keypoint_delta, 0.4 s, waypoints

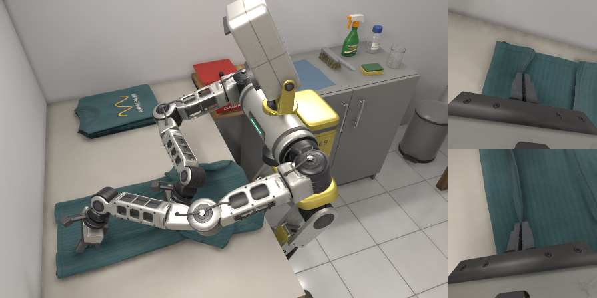R -203 937 666, -52 84 -19, -34 0 94, 4. L -438 935 580, -51 84 -18, -33 0 94, 3. Base. Camera 1748, -1 68 73, 100 1 0

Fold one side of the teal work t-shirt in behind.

R500502502502500496499500504 L500502501498501505501501496
